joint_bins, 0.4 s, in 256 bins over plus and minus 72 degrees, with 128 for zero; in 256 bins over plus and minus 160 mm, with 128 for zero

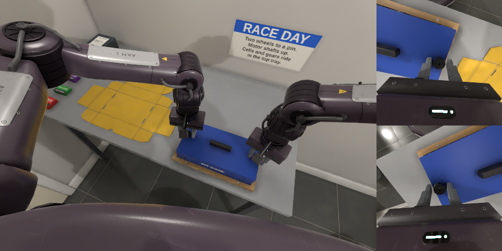R joints 109 46 -129 122 -62 -1 -167, 380 -198 88, -1 0 -100, 53 85 0, 34. L joints 92 20 -107 97 -74 0 161, 448 50 87, 0 0 -100, 8 100 0, 34. Torso joints 727. Base. Head 7 57. Camera 125 7 644, 54 7 -84, 12 -99 0

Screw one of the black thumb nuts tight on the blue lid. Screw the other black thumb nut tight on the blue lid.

128 128 128 128 128 127 130 35 128 128 128 128 128 128 126 35 128 128 128 128 128 128
